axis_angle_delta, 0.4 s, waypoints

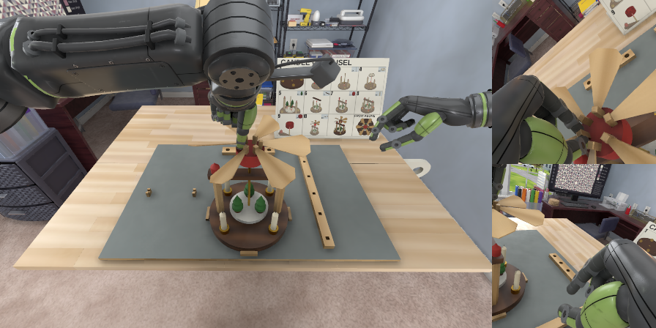R 471 -286 239, -2 55 -83, 71 59 37, 4, tips 15 33 124, 15 61 125, 6 44 74, -10 41 66, -22 39 59. L 444 12 261, 5 8 -100, -100 -6 -5, 0, tips 17 -37 124, 17 -55 126, 7 -45 63, -10 -43 56, -22 -42 51. Base. Head 0 42. Camera 107 -2 500, 74 0 -67, 0 -100 0

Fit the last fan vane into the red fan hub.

right position: 0.0 0.0 0.1; rotation: -0.45 0.10 -0.89 0.6; gripper: 0.5; thumb: 0.0 0.0 0.0; index: 0.1 0.0 0.0; middle: 0.0 0.0 0.0; ring: 0.0 0.1 -0.1; little: 0.1 0.0 -0.2
left position: 0.0 0.0 0.0; rotation: 0.05 0.04 -1.00 3.2; thumb: 0.1 -1.3 -0.4; index: 0.2 1.4 -0.5; middle: 0.0 0.0 0.0; ring: 0.0 0.0 0.0; little: 0.1 0.1 0.1
base: 0.0 0.0 0.0
